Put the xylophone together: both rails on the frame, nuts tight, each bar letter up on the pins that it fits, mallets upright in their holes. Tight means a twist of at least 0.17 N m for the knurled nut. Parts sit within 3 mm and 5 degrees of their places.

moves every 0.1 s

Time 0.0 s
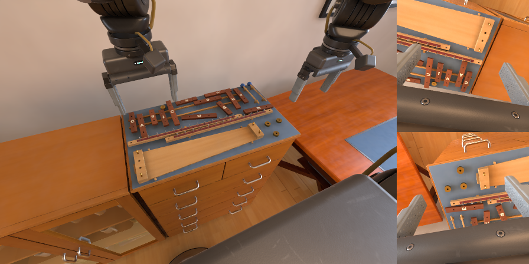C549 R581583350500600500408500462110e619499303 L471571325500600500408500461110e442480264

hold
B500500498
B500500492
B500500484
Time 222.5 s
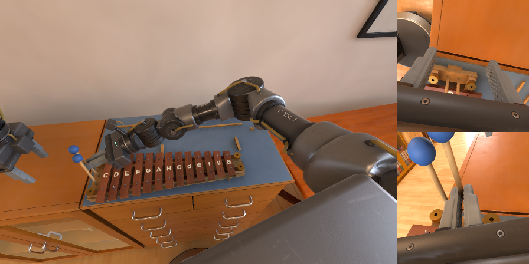C549 R413620312412524460459500591005e535582344 L387613306500600500487500599070e362523254

R500506500
R500506500500500499500
R500506500
R500506500
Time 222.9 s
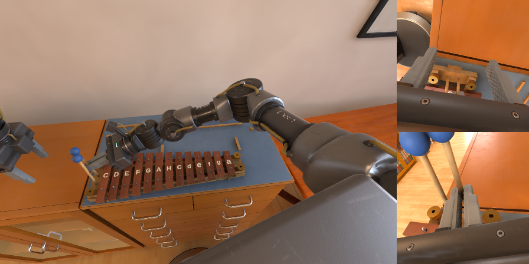C549 R413623312412525460459500591005e534583344 L387613306500600500487500599070e362523254

R500505500
R500503501
hold
hold
R499501501
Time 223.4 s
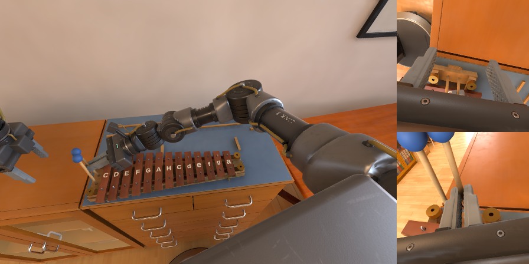C549 R413624312412525460459500591005e534584344 L387612306500600500487500599070e362523254

hold
hold
R499501501500500500515
R499501501500500500510
hold
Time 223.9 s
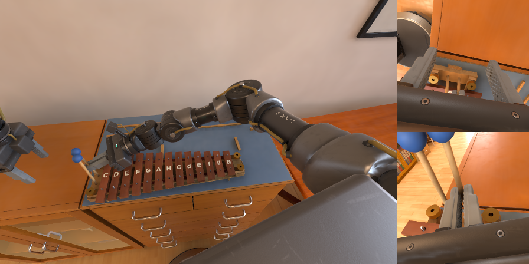C549 R413624313412525460459501591010e534584344 L387612306500600500487500599070e362523254

hold
R501500501
R507499503
R514498506501500500507
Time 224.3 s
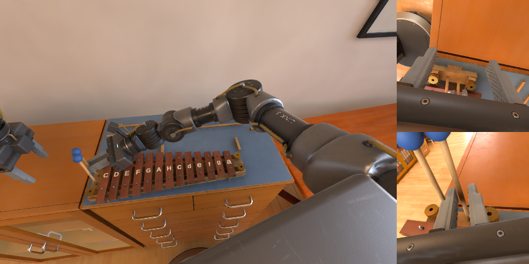C549 R414624313412525460459501591015e535584344 L387613306500600500487500599070e362523254

R523493510
R529486513500500500520
R532477515
R532471514500500500505e533476510
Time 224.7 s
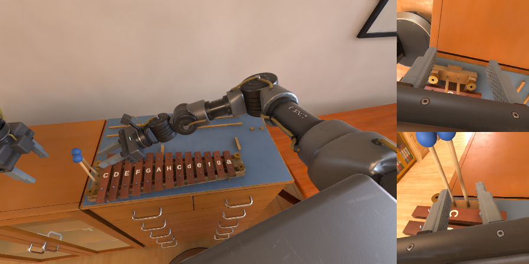C549 R424619318412525460459500591035e546579347 L387613306500600500487500599070e362523254

R525476511e526479507
R516485507e517486504
R508493503
R502497501
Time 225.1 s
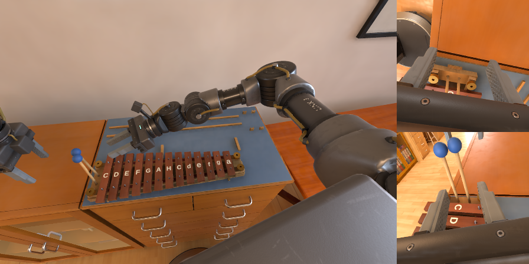C549 R432612321412525460459500591040e554573350 L387613306500600500487500599070e362523254

hold
hold
hold
R497503496499500501497
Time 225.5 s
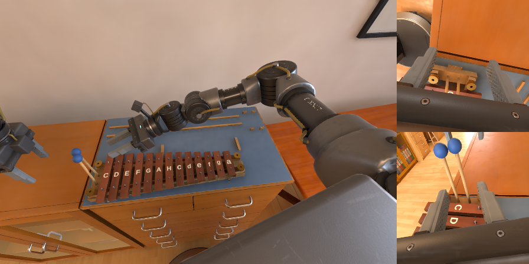C549 R432612321412525460459500591040e554573349 L387613306500600500487500599070e362523254

R493507492499500502488
R485514484498500502500
R479518478497500503491
R476521474496500503500
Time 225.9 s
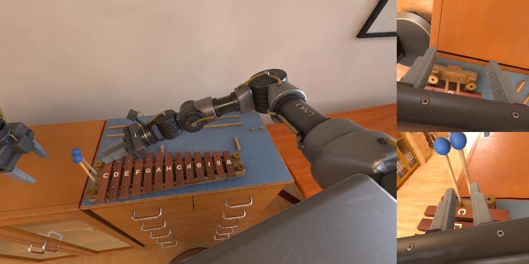C549 R426616316411522459459502591019e548579347 L387613306500600500487500599070e362523254

R477520475497500503497
R481515481498500503500
R486510486
R489504492
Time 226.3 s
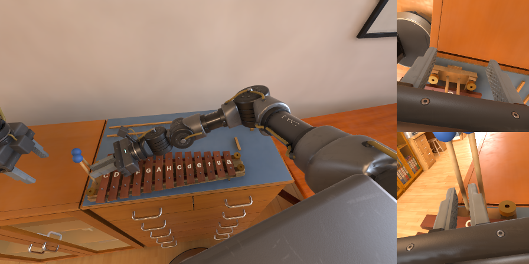C549 R418623307411517458458503591016e540589343 L387613306500600500487500599070e362523254

R490501495
R494499497
R498500498
hold
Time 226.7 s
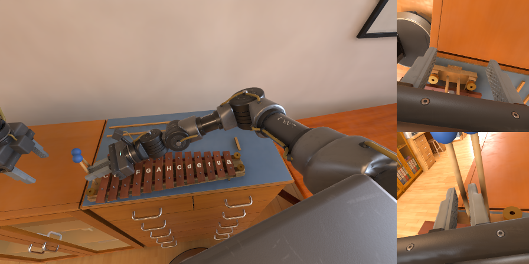C549 R416623306411517459458503591016e538589342 L387613306500600500487500599070e362523254

R501500500500500500484
hold
hold
hold
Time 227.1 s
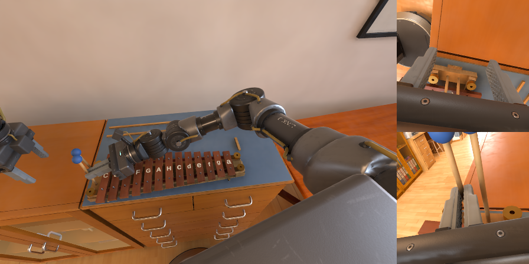C549 R416623306411517459458503591005e537589342 L387613306500600500487500599070e362523254

hold
R499500498501500498500
R497500497503500497500
R497500496505500496500
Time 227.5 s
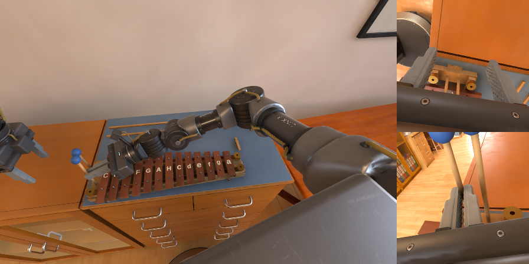C549 R415623306411520459459502591005e536588343 L387613306500600500487500599070e362523254

R497500496505500496500
R498500497
R499500498500500499514
R500500499499500500510
